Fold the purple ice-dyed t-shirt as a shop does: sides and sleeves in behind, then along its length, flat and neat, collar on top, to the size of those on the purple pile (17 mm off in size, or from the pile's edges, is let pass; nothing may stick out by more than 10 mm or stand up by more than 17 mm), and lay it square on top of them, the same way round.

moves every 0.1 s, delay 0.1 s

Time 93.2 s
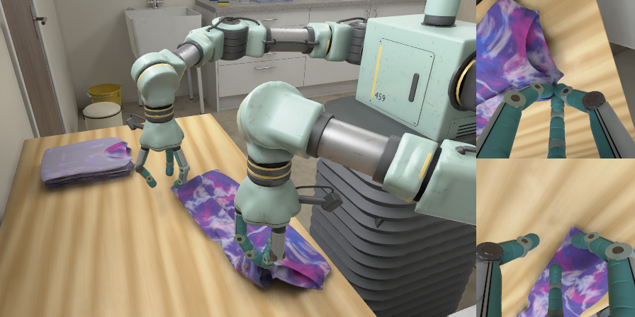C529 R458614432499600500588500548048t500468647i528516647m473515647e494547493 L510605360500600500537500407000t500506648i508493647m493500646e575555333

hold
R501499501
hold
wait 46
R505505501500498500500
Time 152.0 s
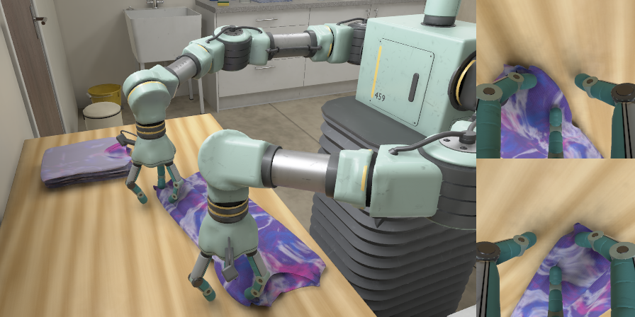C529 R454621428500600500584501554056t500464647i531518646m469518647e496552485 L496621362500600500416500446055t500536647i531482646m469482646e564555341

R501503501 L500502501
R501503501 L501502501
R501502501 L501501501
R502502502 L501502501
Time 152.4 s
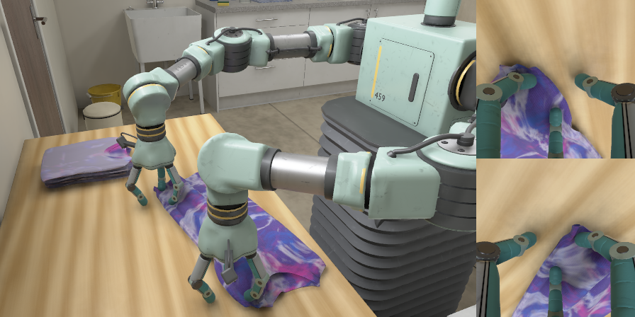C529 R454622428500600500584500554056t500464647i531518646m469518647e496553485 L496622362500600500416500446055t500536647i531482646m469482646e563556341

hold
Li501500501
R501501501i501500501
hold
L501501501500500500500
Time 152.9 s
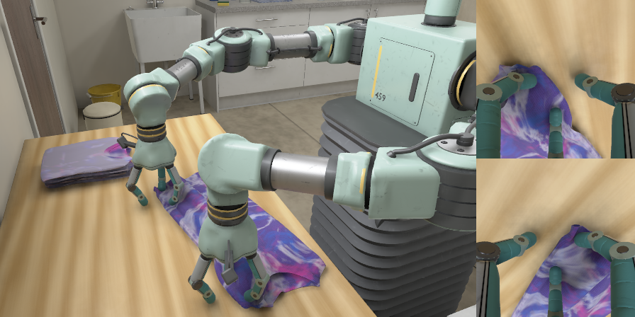C529 R454623428499600500584501554056t500464647i531518646m469518647e496553485 L496623362500600500416500446055t500536647i531482646m469482646e563556341

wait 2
Ri502500502m500501500 Li501499501
hold
Lm499499500
R502502501t500506500i496497500m504497500 Lt500495500i496502500m504502500
R503502500i495497500 L501501502
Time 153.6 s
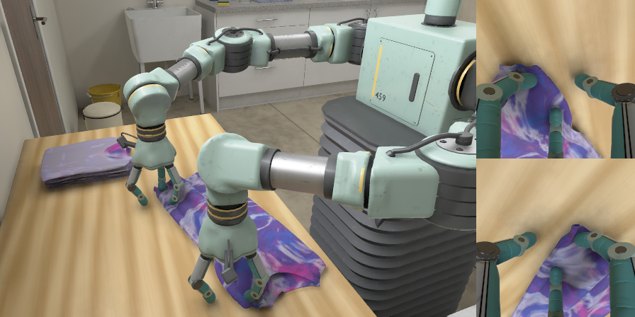C529 R454622428499600500584500553056t500464647i530518647m469518647e496553484 L496623362500600500416500446055t500536647i531482646m469482646e563556341

R504502500t500506500m504497500 L501501503t500495500i496502500
R504501499t500506500i495497500m505498500 L500501504t500495500i496502500m504502500
R505501499t500506500i495498500m505498500 L500501504t500495500i496502500m504502500
R505501498t500506500i495498500m505498500 L500501505t500495500i496502500m504502500
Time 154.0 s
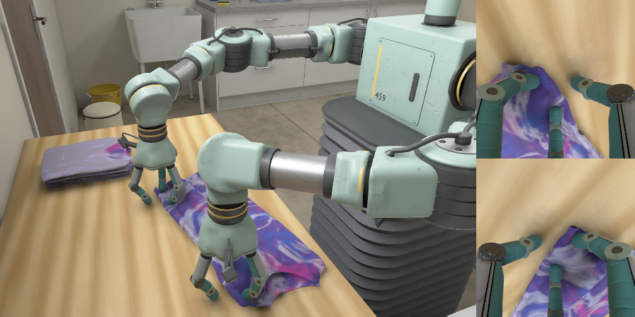C529 R455623428499600500584500554043t500472647i526515647m474515647e496553485 L496623362500600500416500446045t500529647i528485646m473485646e563556341

R505501499t500506500i495498500m505497500 L501501505t500495500i496501500m504502500
R505501499t500506500i496498500m505497500 L501501505t500495500i496501500m504503500
R505501499t500506500i496498501m505497500 L501501505t500495500i496501501m504503500
R504501499t500506500i496499501m505497500 L501501505t500495500m504503500
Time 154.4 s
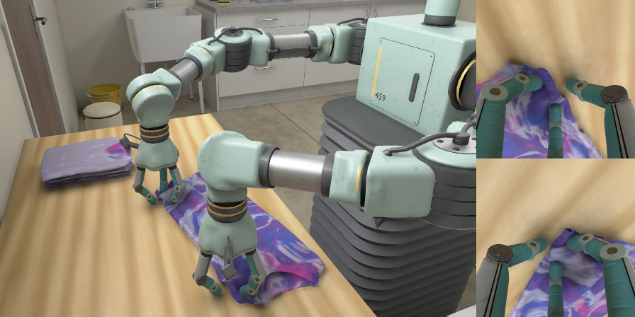C529 R456623427499600500584500554030t500480647i522511646m479512647e496552485 L496623364500600500416500446035t500523647i525487646m478487646e562556342

R504501499t500506500i496499501m505497500 L501501505t500495500i496501501m504502500
R504501499t500506500i495498500m505497500 L501501504t500495500i496501500m504502500
R505501499t500506500i495498500m505497500 L500501504t500495500i495501500m504502500
R505501499t500506499m506497499 L500501505t500495500m504502500
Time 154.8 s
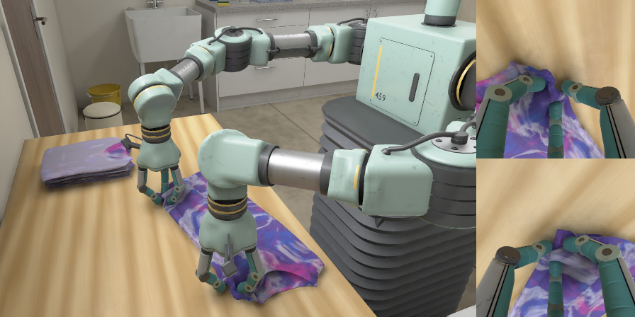C529 R457623426499600500584501554018t500487647i517509646m484509647e496552485 L496623365500600500416500446025t500517647i522489646m482490647e562556342

R505501499t500506499i496499500m506497499 L501501505t500495500i496501500m504503500
R504502499t500505500i496499501m505497500 L501501505t500495500i496501501m504503500
R504501499t500504500m505497499 L501501505t500495500m504503500
R504502499t500505500i496499501m505497500 L501501505t500495500i496501501m505503500
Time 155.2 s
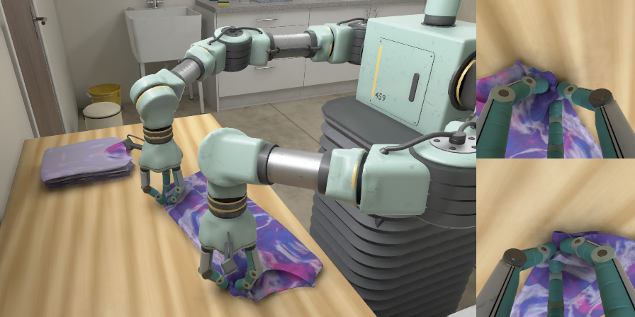C529 R458623426499600500584501554008t500493647i514507647m488507647e496552485 L496623366500600500416500446015t500511647i518491646m486492647e562556342

R504502500t500506499i495498500m506496499 L501502505t500494500i495501500m505503500
R504502500t500507499i498500500m506496499 Lt500494500i495501500m505503500
Rt500509495i490496495m510493494 Lt500493499i499499500m506503499
Rt500518490i480490488m521487486 L501502502t500495499m506504499
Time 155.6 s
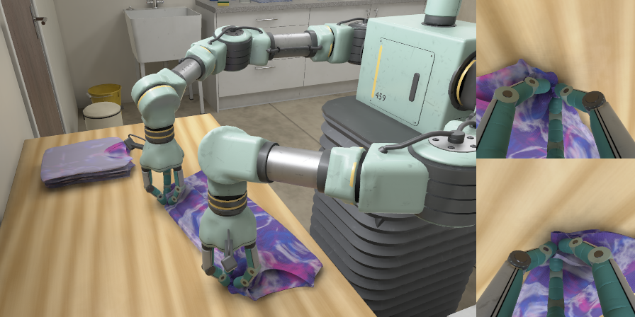C529 R459622425499600500584501554006t500494649i513506648m490507649e496552485 L496622367500600499416500446008t500507648i516493647m489494648e561556343

R502502501t500525483i471485479m530482476 Lt500491495i490504496m510506494
Rt500525483i471485479m530481476 L501501501t500483489i480510489m520512486
Lt500475484i471515482m528517478
Rt500525484 L501501501t500476484i475513483m528518478
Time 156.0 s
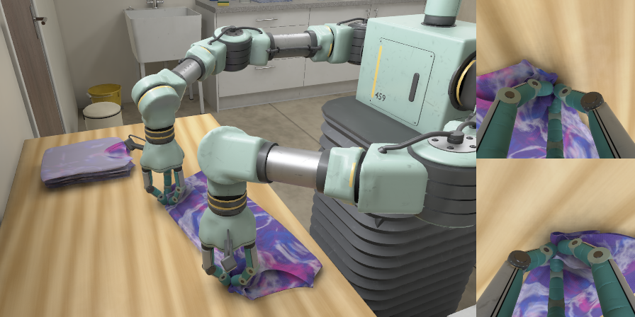C529 R459623425499600500584501554004t500495648i511505647m490507648e496552485 L496623367500600500416500446004t500505648i512494645m491493647e561556343

R502502502
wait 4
R502496502500500499500 L502496501
R503489502 L503489502
R505481504 L506481503
R509474506 L509474505
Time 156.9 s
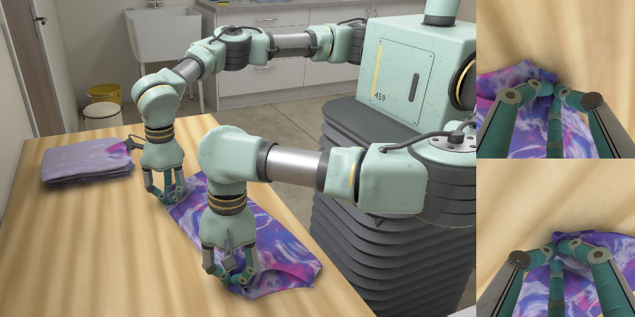C529 R459622425500600500584500554004t500495648i511505647m490508648e496551486 L496622367500600500416500446003t500505647i511494645m491493647e562556343

R513469509 L513471508
R517466511 L516469511
R519465513 L518468512
R521465514501500499500 L520467513
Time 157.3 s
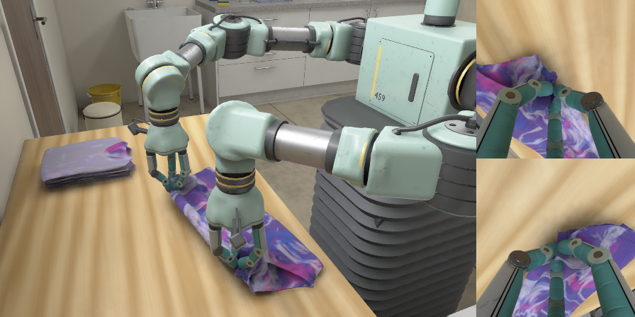C529 R462612428500600500584500554004t500495648i511505647m490508648e495545491 L499613369500600500416500446003t500505647i511494645m491493647e564550341

R523465515 L522467514
R525466516 L524467515
R527468516 L525469516
R527470517 L526471517
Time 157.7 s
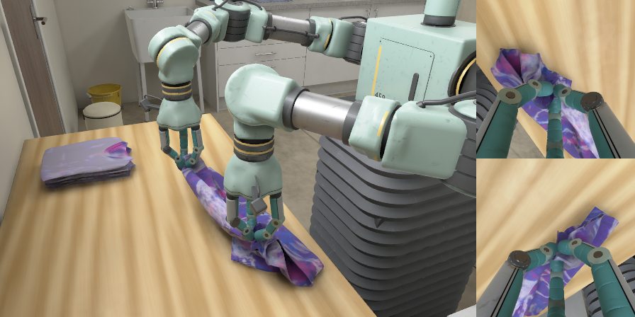C529 R470600432500600500584500554004t500495648i511505647m490508648e495536499 L506602374500600500416500446003t500505647i511494645m491493647e568544338

R527472518 L527473517
R527474518 L526475517
R526477517 L525478516
R525480515 L524480515
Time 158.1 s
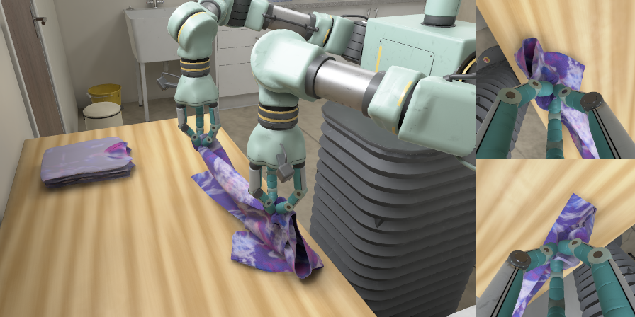C529 R479590438500600500584500554004t500495648i511505647m490508648e496529507 L515592380500600500416500446003t500505647i511494645m491493647e571538337

R522484513 L522484514
R518487512 L519487512
R514491509 L514491509
R510494507 L510494507
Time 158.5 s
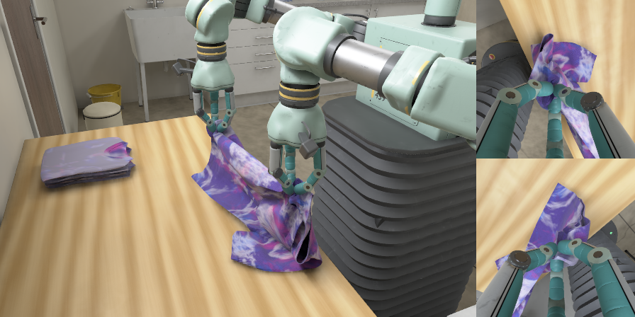C529 R487585443501600500584499554004t500495648i511505647m490508648e497525513 L523586385500600500416500446003t500505647i511494645m491493647e573535336

R506497504
R503498502
hold
hold
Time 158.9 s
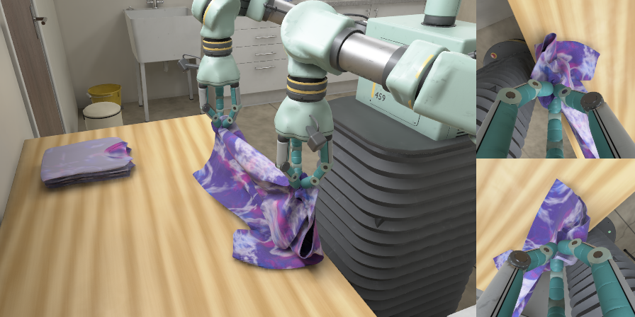C529 R489583445501600500584499554004t500495648i511505647m490508648e497524515 L525585386500600500416500446003t500505647i511494645m491493647e574535336

hold
hold
R501499500
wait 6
R501501501499499501500 L499499500
R502504502 L498500499500501500500
R502508502 L496502498
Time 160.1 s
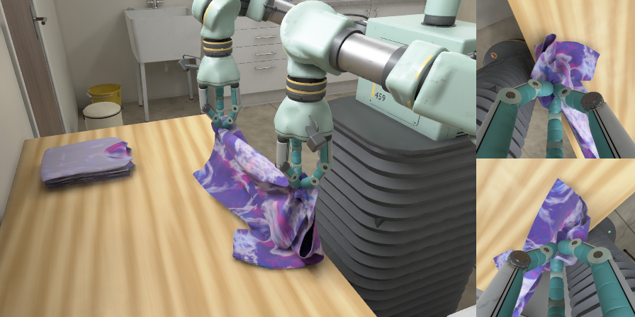C529 R489584445500600500584500554004t500495648i511505647m490508648e497524515 L525585386500600500416500446003t500505647i511494645m491493647e574535336

R502511502 L495505497
R501513501 L495508497
R501513501 L496509497
R501509501 L498506499
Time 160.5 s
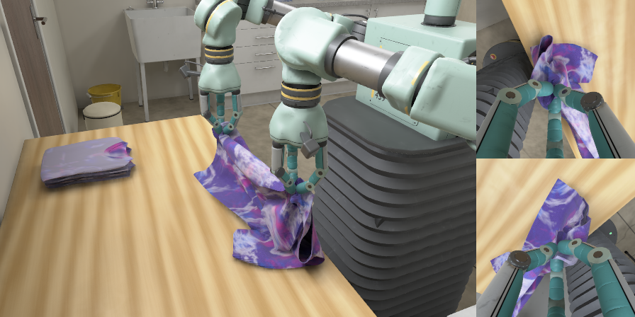C529 R490588445500600500584500554004t500495648i511505647m490508648e497527515 L523588385500600500415500447003t500505647i511494645m491493647e573536336

hold
hold
hold
hold
hold
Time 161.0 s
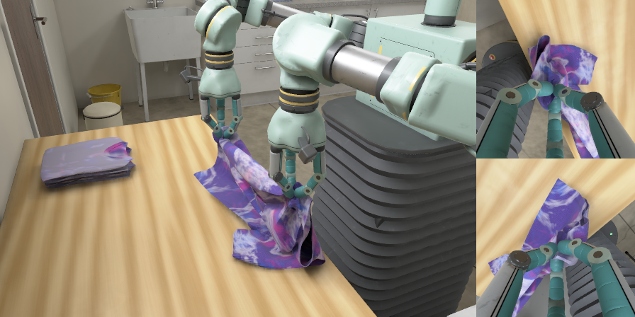C529 R490590445500600500584500554004t500495648i511505647m490508648e496528515 L523589385500600500415500447003t500505647i511494645m491493647e573537336

hold
R496504497500501500500 L496505497
R491510494 L491512494500499500500
R486517491 L487519492
R483520489 L485521491
R481521488 L485522490
